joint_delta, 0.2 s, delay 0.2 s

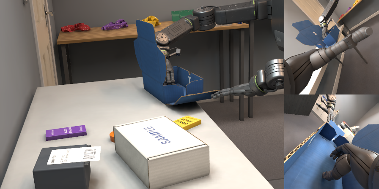R joints 85 21 -99 62 134 -54 -69, 581 -5 820, 0 15 -99, -3 99 15, 49, tips 13 9 105, 17 70 105, 3 70 105, -10 70 102, -23 72 91. L joints 74 92 -98 122 118 -22 -50, 411 280 810, 18 -22 -96, -61 74 -29, 81, tips 103 -1 27, 23 -121 81, 4 -127 87, -15 -122 82, -34 -103 72. Torso joints 610. Base. Camera 830 1513 1270, -9 -95 -29, -99 11 -7

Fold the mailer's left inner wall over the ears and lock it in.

R481499507490507503480501t501499501i500500500m500500500r500500500l500500500 L553442574479518380541500t500501500i500496495m500493492r500500500l500500500 B500500500
